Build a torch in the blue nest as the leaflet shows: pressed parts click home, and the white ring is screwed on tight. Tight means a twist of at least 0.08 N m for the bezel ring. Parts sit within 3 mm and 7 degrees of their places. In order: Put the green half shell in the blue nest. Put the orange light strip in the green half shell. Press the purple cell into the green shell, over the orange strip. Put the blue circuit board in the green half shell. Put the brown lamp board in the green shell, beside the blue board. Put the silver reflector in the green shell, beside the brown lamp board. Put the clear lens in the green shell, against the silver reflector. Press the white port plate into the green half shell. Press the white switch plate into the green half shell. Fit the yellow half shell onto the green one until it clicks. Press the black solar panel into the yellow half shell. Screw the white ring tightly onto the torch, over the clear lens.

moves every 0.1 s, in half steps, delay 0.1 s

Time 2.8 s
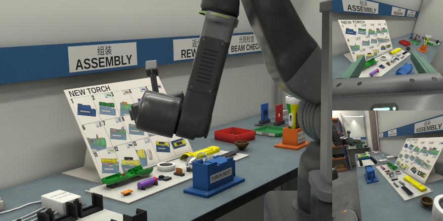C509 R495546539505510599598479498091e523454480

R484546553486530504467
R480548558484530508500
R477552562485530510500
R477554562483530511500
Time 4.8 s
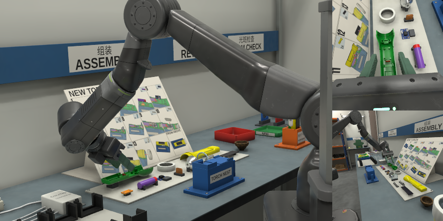C509 R468597597549570552573500432047e494494528

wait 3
R503498498
hold
hold
R502498499
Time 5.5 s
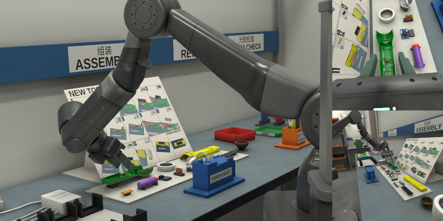C509 R468597596549570553573500432047e494494528

hold
R498498497500498500500
R489498490500496500500
R486502490500494500500
R493508493
R501514497
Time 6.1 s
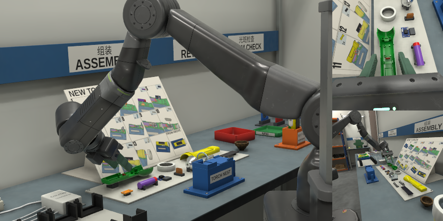C509 R466597595548569554575500434047e493494526

R503516501
R503516501
R502514499
R502510499
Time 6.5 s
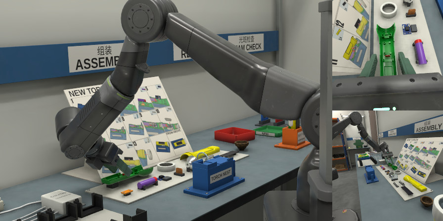C509 R466601595547570554575500434047e492496527

hold
hold
R502498499500500500486
hold
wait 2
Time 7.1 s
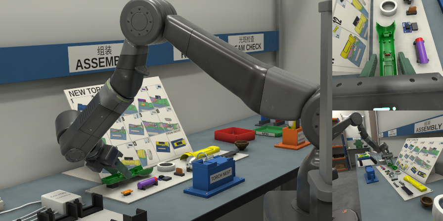C509 R466603595547569554575500434047e492497527

hold
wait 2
R502498499500500500496
hold
hold
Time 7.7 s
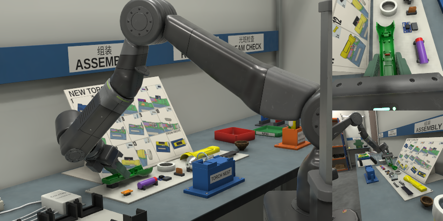C509 R466602595547569554575500434035e492497527

R502482499
R506468498
R524470497
R546478494500502500500
R571476493
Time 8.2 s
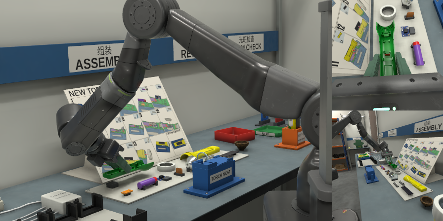C509 R468598595547570554575500434035e494493526

R586470490
R594468488
R594470488500502500500
R595470490
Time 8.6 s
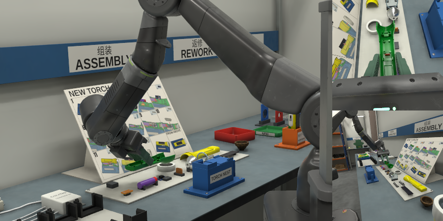C509 R485592593547570554575500434035e503481527

R595470490
R594468488
R593470491500502500500
R591476490
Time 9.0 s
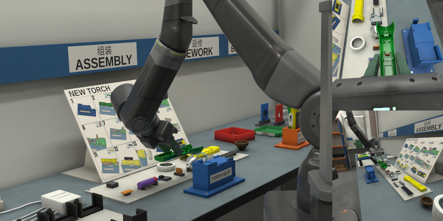C509 R506586590548570553574500433035e515469526

R586486490
R564494493502502499500
R540500496
R519502497
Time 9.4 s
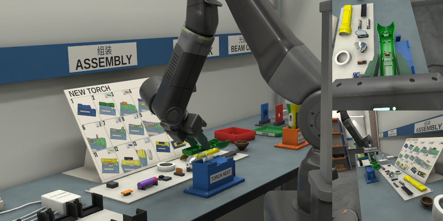C509 R523583589548569553574500432035e524462527

R508500497
hold
hold
R512498490
R524500482500498500500
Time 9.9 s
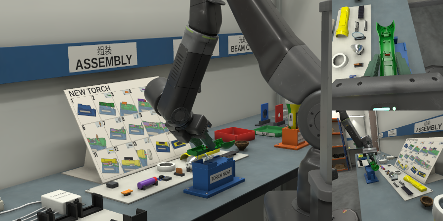C509 R525583588549569553574500432035e525462528

R529502479498496501500
R526506481
R516514488
R506518494
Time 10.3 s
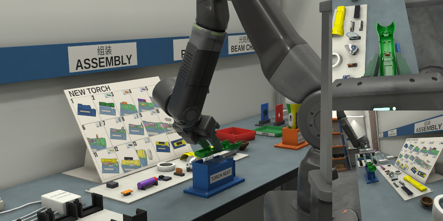C509 R530584585548570554575500434035e527460527

R502518499
R502516499
R502514499
R502510499
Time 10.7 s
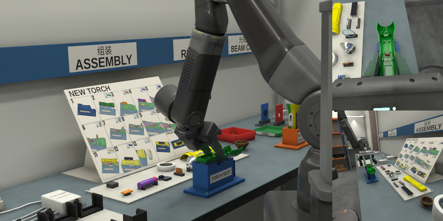C509 R531588584548570553575500433035e525462529

hold
R502500499
hold
hold
R502498499500500500512
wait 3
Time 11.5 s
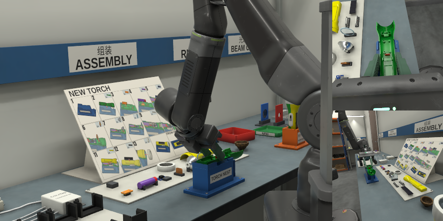C509 R531589584548570553575500433035e524463530

hold
hold
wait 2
R502486499
R500474500501500502491
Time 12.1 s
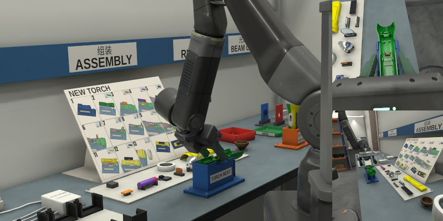C509 R531589584548570553575500433047e524463530

R498476497504508510500
R495486496505518518500
R491490496506524525500
R491492496507526526500
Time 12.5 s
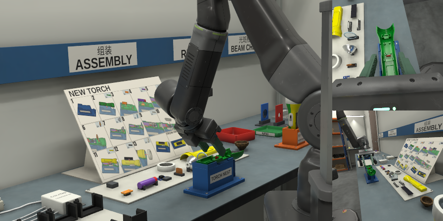C509 R530585584546572552570506429047e528460527

R490492495507526526500
R490492495505526527500
R487492494505526527500
R487492494505528527500
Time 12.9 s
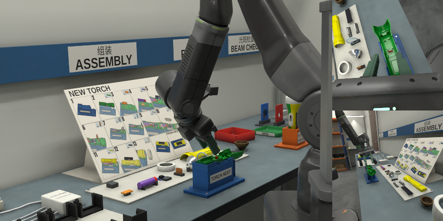C509 R527583583541578547552523417038e531457524

R487494494504528526500
R487494494504528526500
R485496495504528526500
R484498494504528526500
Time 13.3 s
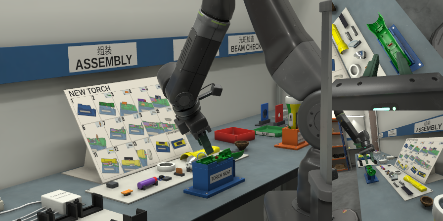C509 R524582582534584542528534410038e534454522

R481500493502528525500
R479502492502528525500
R484502494501528523500
R489504493501530523500
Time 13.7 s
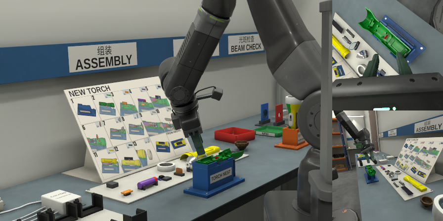C509 R520582580526589538501539408038e536453521

R490504495501530523500
R487506494499530522500
R484506494499530522500
R484506494498532523500
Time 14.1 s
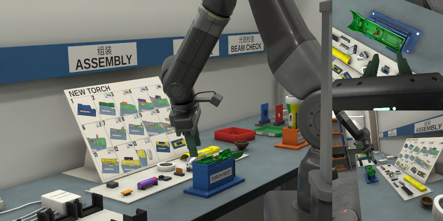C509 R517583579518593533473537411038e537452521

R485506495498532523500
R485506495497532521500
R484506494498532520500
R484506494498532520500
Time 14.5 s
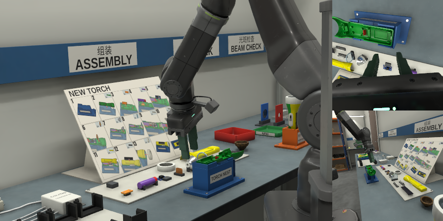C509 R513585578510596528447529420038e537453521

R484506494497530521500
R485504495496530519500
R485504495496532519500
R484506494496534519500
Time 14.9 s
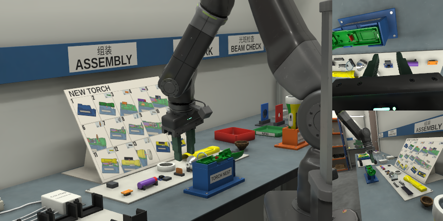C509 R509586577502597524426518435038e537453522

R484506494496532519500
R485504495495532518500
R485504495495532518500
R484504494495532518500
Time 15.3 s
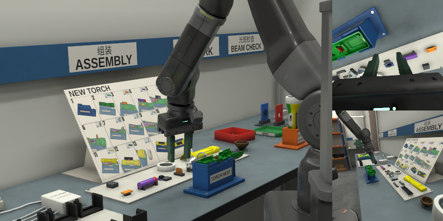C509 R505588576494598521411504455038e536453522

R484504494495534518500
R485504495493534519500
R485504495493532519500
R483504496494532516500
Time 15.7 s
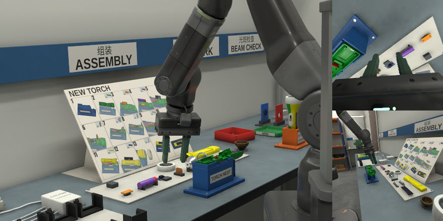C509 R502589575486597519403490479038e536454523

R482506495494534516500
R484506494492534517500
R487504494492532517500
R486504497492532517500
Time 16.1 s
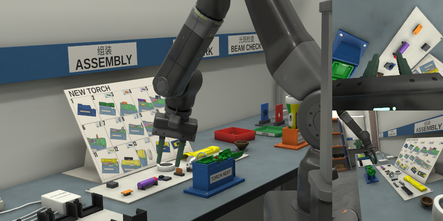C509 R498590574479596519403477505038e535454523

R485504495492534517500
R485504495491534515500
R485504495491532515500
R483504496491532515500
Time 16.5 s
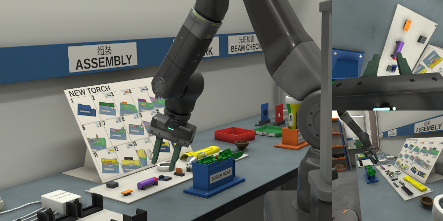C509 R494592573472594519411467531038e534455524

R483504496491534515500
R485504495491534515500
R485504495491532515500
R485504495491532515500
